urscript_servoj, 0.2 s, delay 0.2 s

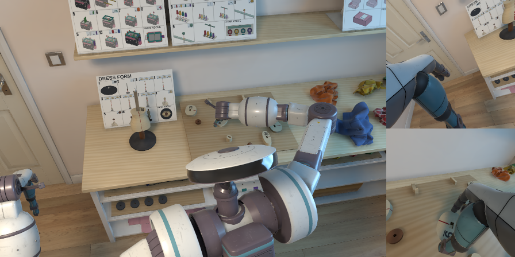R joints 115 56 -101 106 43 -84 128, 798 -343 881, 27 11 -96, 44 -90 2, 54, tips 22 6 154, 22 105 155, 9 56 78. L joints 27 60 46 120 71 -103 7, 503 597 1106, 0 0 -100, -100 0 0, 119, tips 22 14 152, 30 -130 154, 6 -130 154. Torso joints 412. Base. Camera -305 301 2150, 63 -27 -73, -38 -92 1
servoj([2.0122, 0.9729, -1.7548, 1.8584, 0.7456, -1.4638, 2.2385]) # right
rq_move(140) # right
set_thumb([0.022, 0.006, 0.154]) # right
set_index([0.022, 0.105, 0.155]) # right
set_middle([0.009, 0.056, 0.078]) # right
servoj([0.4723, 1.0487, 0.7988, 2.0916, 1.2449, -1.7980, 0.1264]) # left
rq_move(0) # left
set_thumb([0.022, 0.014, 0.152]) # left
set_index([0.030, -0.130, 0.154]) # left
set_middle([0.006, -0.130, 0.154]) # left
set_torso([0.412])
set_base([0.000, 0.000, 0.0000])

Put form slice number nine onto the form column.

servoj([2.0467, 1.0419, -1.7898, 1.7726, 0.8374, -0.9498, 1.6573]) # right
rq_move(173) # right
set_thumb([0.022, 0.021, 0.154]) # right
set_index([0.023, 0.091, 0.154]) # right
servoj([0.4747, 1.0523, 0.7978, 2.0896, 1.2465, -1.7980, 0.1275]) # left
set_torso([0.410])
set_base([0.000, 0.000, -0.0004])
